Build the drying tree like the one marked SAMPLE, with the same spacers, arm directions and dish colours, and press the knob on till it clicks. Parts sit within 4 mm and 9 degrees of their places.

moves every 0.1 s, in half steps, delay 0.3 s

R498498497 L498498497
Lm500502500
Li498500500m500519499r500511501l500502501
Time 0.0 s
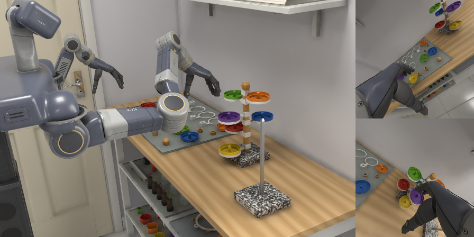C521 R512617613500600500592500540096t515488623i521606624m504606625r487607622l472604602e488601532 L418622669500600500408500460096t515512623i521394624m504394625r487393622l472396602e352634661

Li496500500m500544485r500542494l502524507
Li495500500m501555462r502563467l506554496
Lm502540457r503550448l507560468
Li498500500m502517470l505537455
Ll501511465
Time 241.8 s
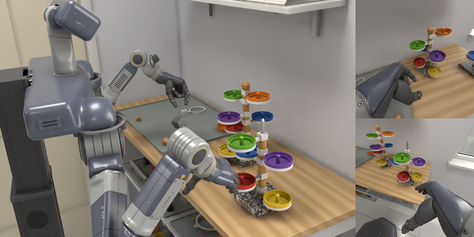C521 R510634484473587541591509542096t515488623i521606624m504606625r487607622l472604602e457647426 L491631638521588457410500456016t515475625i515431626m506457574r490460566l479461559e404644645

L452516598503490501500e470494497
L451514599500490500500t500501500i500499500e476492499
L452514598500490500500e482488502
L452516598501488502500e484486505
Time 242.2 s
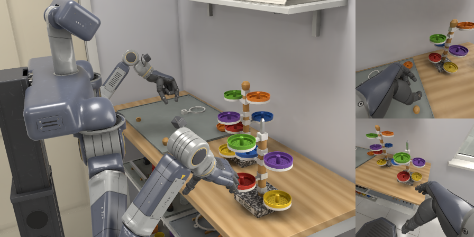C521 R510634484473587541591509542096t515488623i521606624m504606625r487607622l472604602e457647426 L481635660524588459413500450017t515476625i515431626m506456574r490460566l479461559e397644643

L450520597503486501500e484488505
L448524594502484499500t500501500e485490502
L445530590500480500500e487494498
L443534587500476500500i499499500e486496497
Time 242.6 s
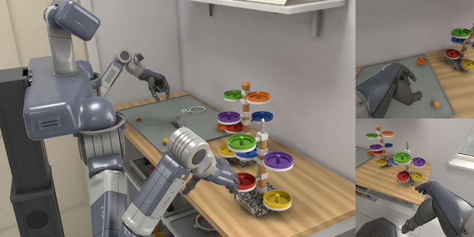C521 R510634484473587541591509542096t515488623i521606624m504606625r487607622l472604602e457647426 L471639682527588461418500443018t515477625i515430626m506456574r490460566l479461559e393641644

L440542582503474501500e484502493
L437546577503470501500t500501500i500499500e486508490
L437552572500466500500e487510487
L435554569500466500500i500499500
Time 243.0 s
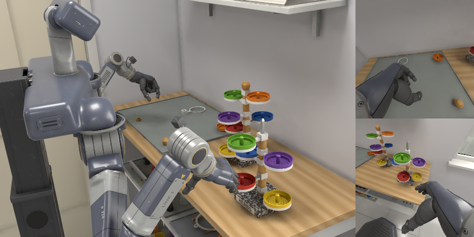C521 R510634484473587541591509542096t515488623i521606624m504606625r487607622l472604602e457647426 L459646702533588466429500430019t515477625i515429626m506456574r490460566l479461559e390640644

L435558566501464502500
L435558566503464501500
L439554564502466499500
L443550556500468500500t500501500
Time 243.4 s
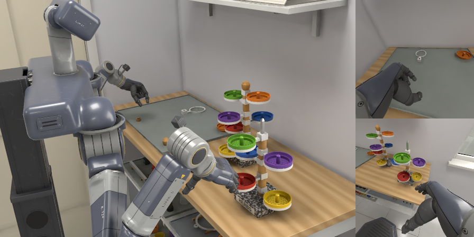C521 R510634484473587541591509542096t515488623i521606624m504606625r487607622l472604602e457647426 L446659718540588475449499414020t515478625i515428626m506456574r490460566l479461559e388643641

L457538541501474502500
L472524527501482502500
L485510514
L494502506502496499500
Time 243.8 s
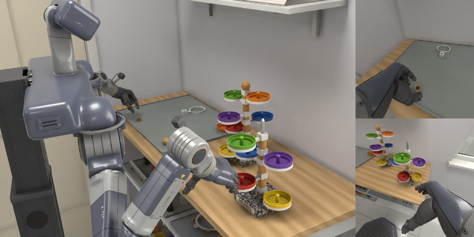C521 R510634484473587541591509542096t515488623i521606624m504606625r487607622l472604602e457647426 L434670731545588485470499405021t515478625i515428626m506456574r490460566l479461559e388644640

hold
hold
hold
hold
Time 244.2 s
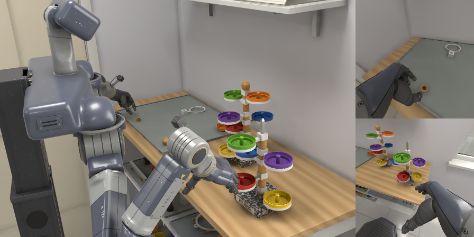C521 R510634484473587541591509542096t515488623i521606624m504606625r487607622l472604602e457647426 L432671733546588488474500403021t515479625i515428626m506456574r490460566l479461559e388644640

hold
hold
L500498496
hold
L498498497
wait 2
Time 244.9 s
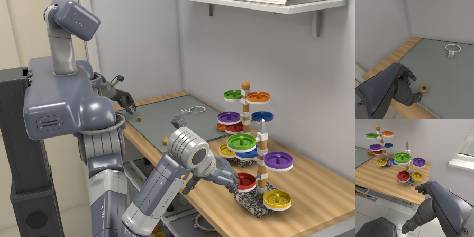C521 R510634484473587541591509542096t515488623i521606624m504606625r487607622l472604602e457647426 L432671733546588488474500403021t515479625i515428626m506456574r490460566l479461559e388645640

L508512495e498504497
L519526493
L522534493
L520534495t501495500i500506500
L513534494t501494500
L505528497t500494500i500507500
